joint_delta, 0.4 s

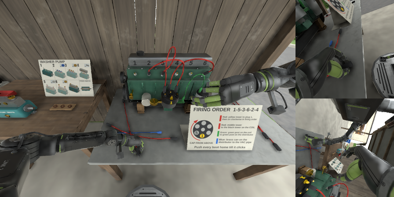R joints 56 77 -31 117 -39 66 66, 387 -195 446, 64 58 -51, -67 74 1, 68, tips 15 5 124, 24 88 125, 6 88 125, -10 40 66, -22 39 60. L joints 57 45 -99 105 69 -27 2, 354 61 16, -17 -13 -98, -46 88 -4, 14, tips 15 -32 124, 24 -60 126, 7 -62 125, -10 -40 60, -21 -39 54. Torso joints 400. Base. Head 0 41. Camera 106 -1 677, 75 0 -66, 0 -100 0

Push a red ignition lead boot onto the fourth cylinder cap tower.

R520492492508469508526483t500513500i500487500m500488500r500500500l500500500 L491517513523474506530486t502480493i498511496m499509496r499498496l500499499 B500500500
